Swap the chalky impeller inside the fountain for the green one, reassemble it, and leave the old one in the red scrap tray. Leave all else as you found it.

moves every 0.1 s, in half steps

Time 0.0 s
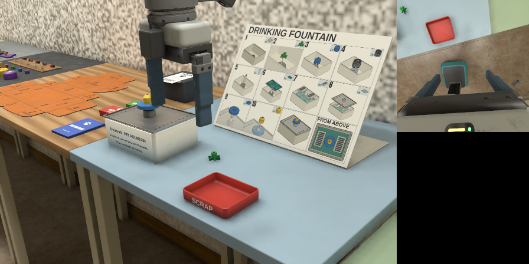C522 R490550400501600500558499419110e405458384

R500500500500500500460
R497500512500500500460
R494502528500498500460
R487504553500498500460
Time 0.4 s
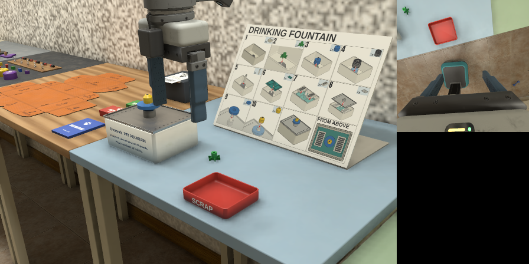C522 R489550403501600500558499419094e405458385

R479506579500496500460
R476506595500496500465
R476506601500496500500
R477506604502494501500
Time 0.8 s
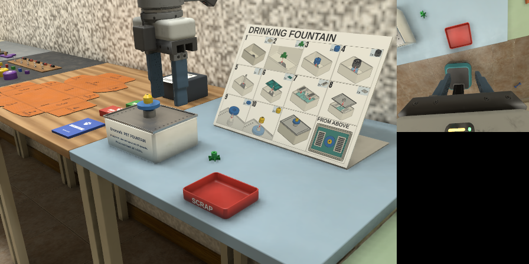C522 R484552425501600499561499421054e405459389

R474506605502494501500
R474508605500496500500
R474508605500496500500
R474508605502494501500
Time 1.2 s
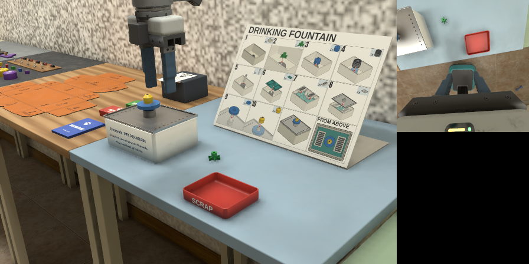C522 R479553448501600499564499423050e408460397

R476506606502494501500
R476506606502496501500
R474508605502496501500
R475508603502496501500
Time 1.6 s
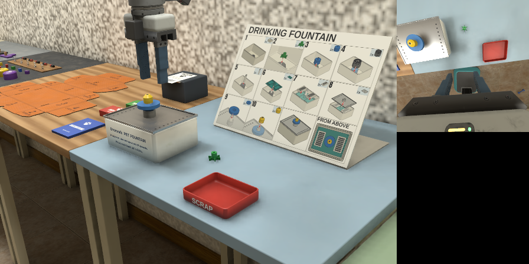C522 R473555471500600499567499425050e412464408

R474508605500494500500
R474508605500494500500
R476508606502496501500
R475508603502494501500
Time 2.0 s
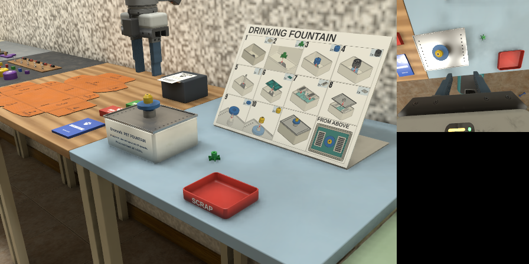C522 R468556494500600499569499428050e415471422

R475512603502492501500
R478520591
R484530574500496500500
R489532548
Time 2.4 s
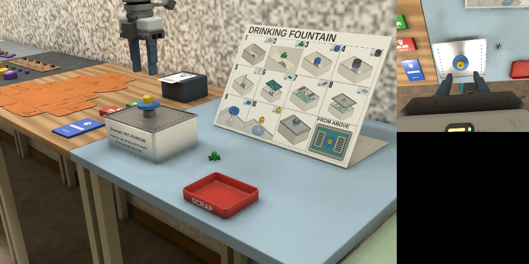C522 R464562513500600499572499431050e417480436

R494528522
R498518505503500499500
hold
hold
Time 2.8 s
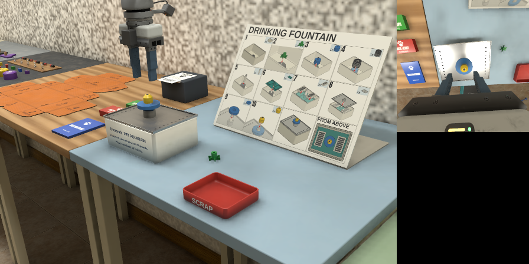C522 R463565515500600500572500431050e417482438

hold
R501500498
hold
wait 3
R501518498500500500490
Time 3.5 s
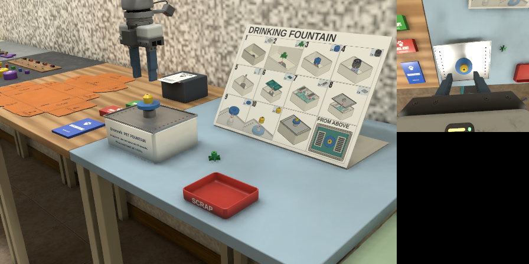C522 R463565514500600500572500431050e417482438

R502536496
R504552495
R503556497
R501546498
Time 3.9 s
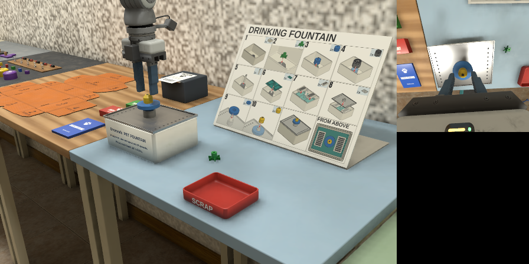C522 R464574514500600500572500431040e419484440

R500532500
R499514497
hold
R500498500
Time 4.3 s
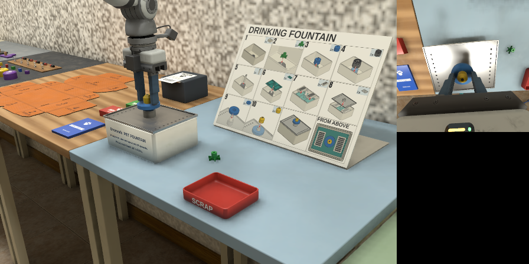C522 R464579513500600500573500431040e419485441

R499500502500500500460
R500500500
hold
hold
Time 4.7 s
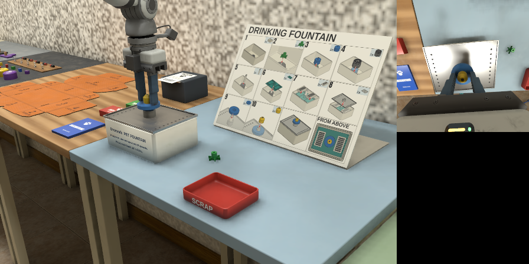C522 R464579513500600500573500431030e419485441

hold
hold
R500498500
R500492500
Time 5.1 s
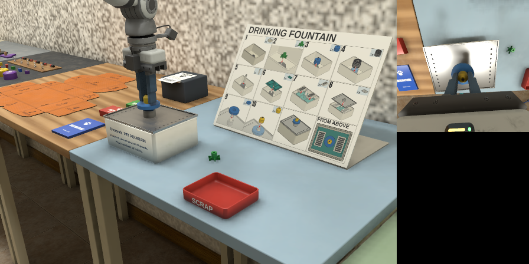C522 R464579514500600500572500431023e419485441

R500486500
R500482500
R500486500
R500492500
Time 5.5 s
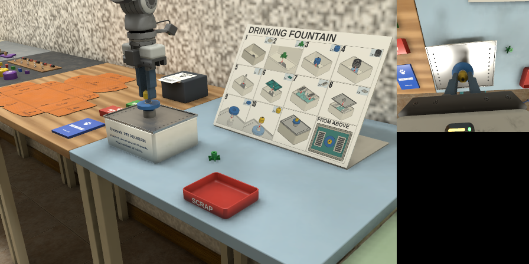C522 R464576514500600500573500431023e419484440

hold
hold
R507494490
R517492477
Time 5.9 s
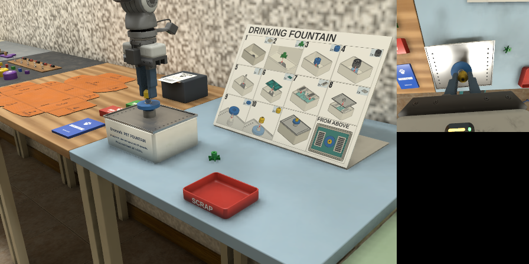C522 R465575512500600500573500431023e419484439

R533502456
R547520440
R557530429
R559534424
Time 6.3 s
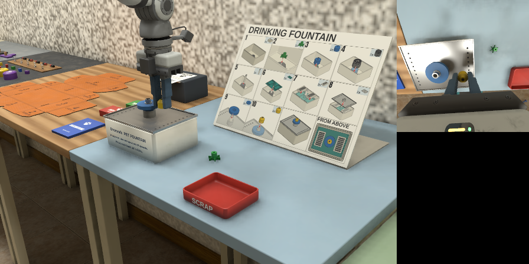C522 R476580499500600500573500431023e423482434

R560540422500500500500
R559546424
R557554427
R553560432
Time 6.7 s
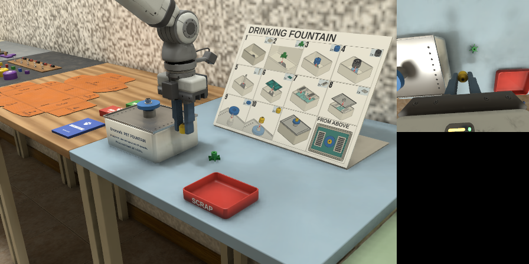C522 R488591482500600500573500431023e431483428

R544566443
R533570458
R517562477
R507548490
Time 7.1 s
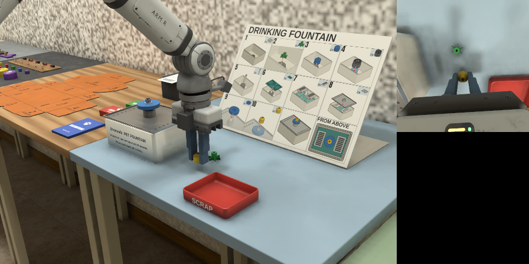C522 R494605475500600500573500431023e439488428

R502532496
R500522500
R498512499
hold
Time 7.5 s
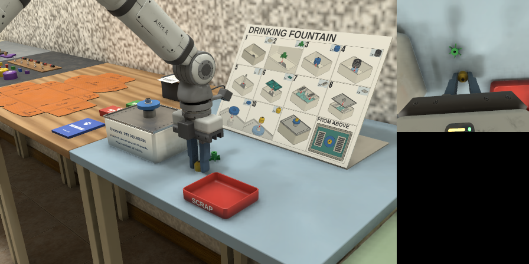C522 R495609474500600500573500431023e440491429

hold
hold
hold
R500500500500500500500
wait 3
R500500500500500500517
hold
hold
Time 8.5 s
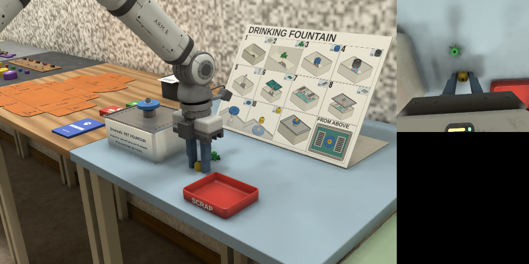C522 R495609474500600500573500431034e440490429

hold
hold
hold
R500492500
R498478499
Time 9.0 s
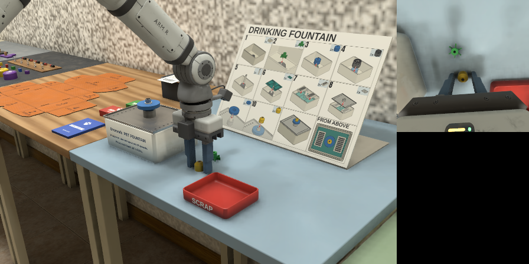C522 R495608474500600500573500431040e440490429

R497456503
R493430510
R485416519500500500532
R471414535
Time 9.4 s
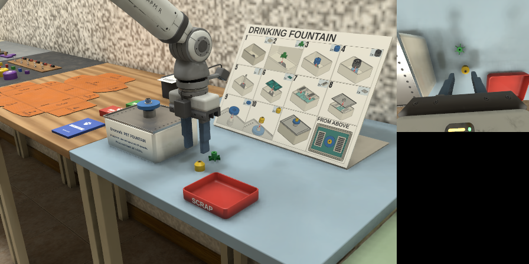C522 R493597476501600500573500431040e435484426

R461422552
R450434565
R443446571499500502500
R439454575
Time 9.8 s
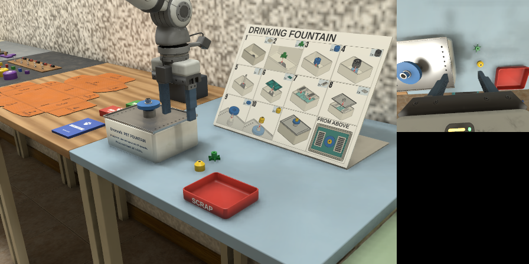C522 R482580490500600500573500431072e427480429

R438462577
R437468579
R442476575
R451486563
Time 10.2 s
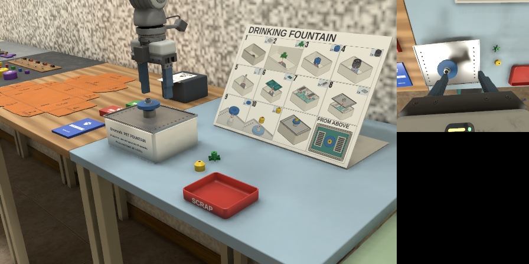C522 R469573507500600499573500431072e420482436

R464498545
R479510526
R491514509
hold
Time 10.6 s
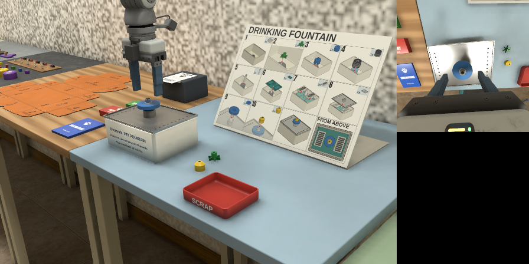C522 R464574514500600500573500431072e419484439

R500502500
hold
hold
R500512500
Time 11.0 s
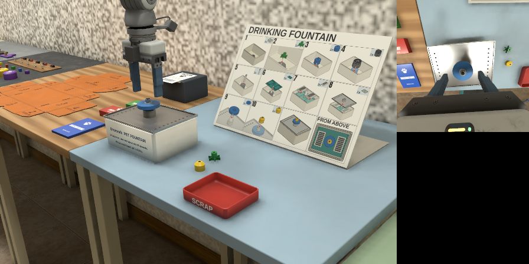C522 R464574514500600500573500431072e419484440

R501524498
R500534500
R500536500
R498530499
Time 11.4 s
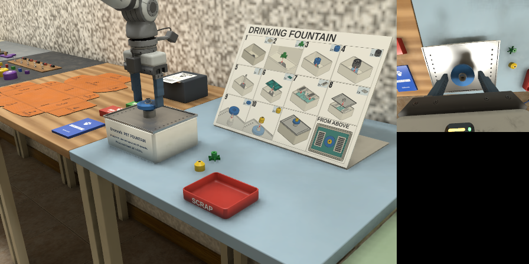C522 R464582514500600500573500431072e420486441

R500520500
R500508500
R500502500
R498500499500500500460
R500500500500500500460
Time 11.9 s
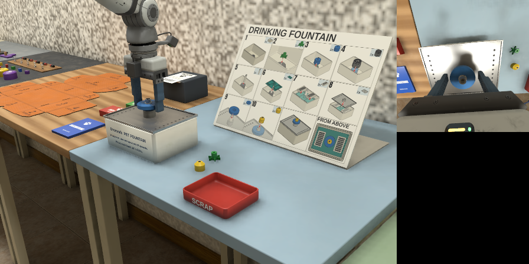C522 R464584514500600500573500431072e420487442

R500498500500500500460
hold
R501498498500500500460
R500500500500500500490
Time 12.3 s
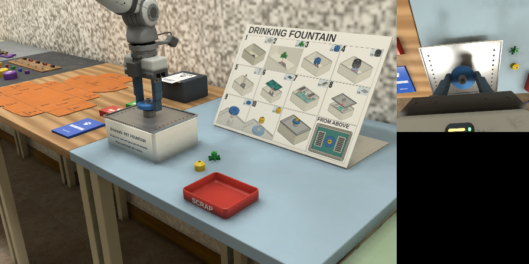C522 R464584514500600500573500431057e420487442

R500498500500500500490
R500482500500500500490
R500462500
R500448496
